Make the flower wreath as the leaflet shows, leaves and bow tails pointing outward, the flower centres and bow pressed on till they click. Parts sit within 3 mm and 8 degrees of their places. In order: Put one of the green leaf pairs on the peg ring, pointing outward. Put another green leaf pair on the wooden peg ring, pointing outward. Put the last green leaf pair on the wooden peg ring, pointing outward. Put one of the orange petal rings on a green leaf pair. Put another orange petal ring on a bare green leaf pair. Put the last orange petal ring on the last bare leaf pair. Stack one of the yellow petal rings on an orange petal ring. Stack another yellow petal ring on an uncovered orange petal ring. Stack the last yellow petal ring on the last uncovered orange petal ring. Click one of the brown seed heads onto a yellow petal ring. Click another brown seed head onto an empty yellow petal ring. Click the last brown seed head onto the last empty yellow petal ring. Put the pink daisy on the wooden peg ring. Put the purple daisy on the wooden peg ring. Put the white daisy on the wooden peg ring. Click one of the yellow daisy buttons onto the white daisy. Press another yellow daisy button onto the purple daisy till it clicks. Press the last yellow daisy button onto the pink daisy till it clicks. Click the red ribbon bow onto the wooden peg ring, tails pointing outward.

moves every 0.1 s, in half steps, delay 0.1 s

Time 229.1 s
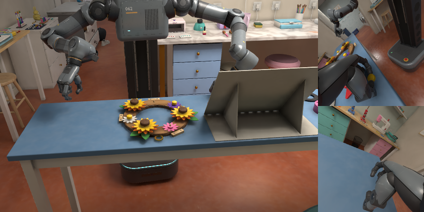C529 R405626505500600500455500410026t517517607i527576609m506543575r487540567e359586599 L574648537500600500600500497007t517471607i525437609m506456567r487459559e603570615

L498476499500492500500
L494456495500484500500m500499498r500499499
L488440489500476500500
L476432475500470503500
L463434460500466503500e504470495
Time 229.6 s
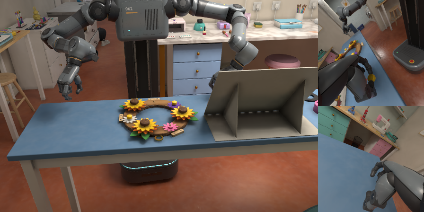C529 R405626505500600500455500410026t517517607i527576609m506543575r487540567e359586599 L571635534500600500599500515008t517471607i525438609m506455564r486457557e604563618

L449448445500464500500
L442466437500464500500
L437478433500464500500
L436486432499464502500
L435490429499464502500
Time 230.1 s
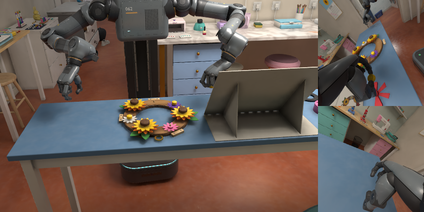C529 R405626505500600500455500410026t517517607i527576609m506543575r487540567e359586599 L557626518500600501590500544008t517471607i525438609m506455564r486457557e603562612

L435490429498464499500
L437490431498464499500
L434490431497464500500
L434492431497464500500
L435492429498464499500
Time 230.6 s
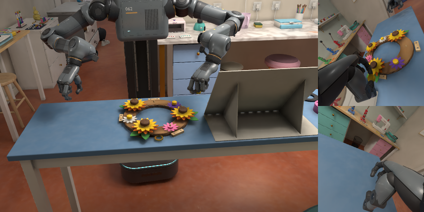C529 R405626505500600500455500410026t517517607i527576609m506543575r487540567e359586599 L540623499500600501569500572008t517471607i525438609m506455564r486457557e597569597

L435490429500464500500
L435492429498464499500
L437494431498464499500
L436500432498464499500
L437512433498464499500
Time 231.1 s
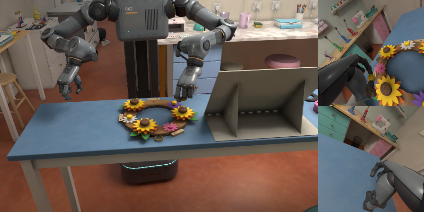C529 R405626505500600500455500410026t517517607i527576609m506543575r487540567e359586599 L522620479499600501541499591008t517471607i525438609m506455564r486457557e583575579

L442528437498464499500
L456546452498468499500
L473556470498472499500
L490550487498480499500
L497534498498488499500
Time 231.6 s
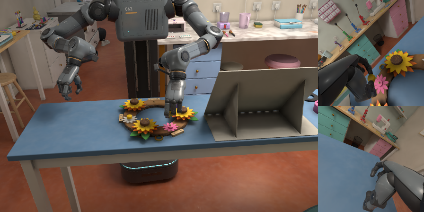C529 R405626505500600500455500410026t517517607i527576609m506543575r487540567e359586599 L510630466499600501513499599008t517471607i525438609m506455564r486457557e564581567

L502518501498494499500
hold
L500502500
hold
hold
L502506501
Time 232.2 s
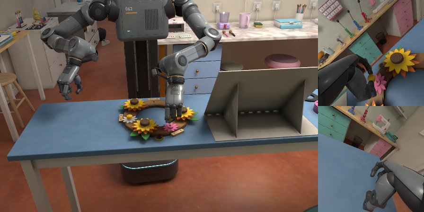C529 R405626505500600500455500410026t517517607i527576609m506543575r487540567e359586599 L510633466500600500509500600008t517471607i525438609m506455564r486457557e562583567

L502512501
L502518501e500500500
L503520500
L503518500
L500514500
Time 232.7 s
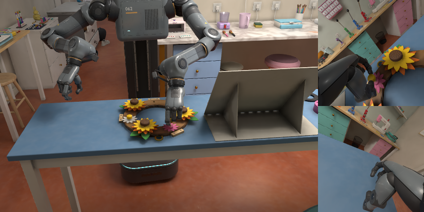C529 R405626505500600500455500410026t517517607i527576609m506543575r487540567e359586599 L511637466500600500509500600008t517471607i525438609m506455564r486457557e562584567

L500510500
L502510501
L502512501
L500510500
hold
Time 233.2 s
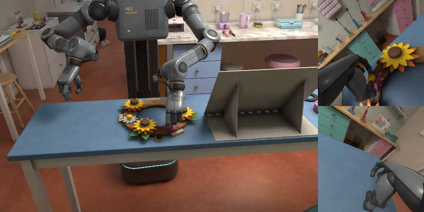C529 R405626505500600500455500410026t517517607i527576609m506543575r487540567e359586599 L511640466500600500509500600008t517471607i525438609m506455564r486457557e561585568

hold
L500506500t503492498i499508496
L500510500t503487495i499513493
L500512500t504484494i499514492
L500516500i499515492
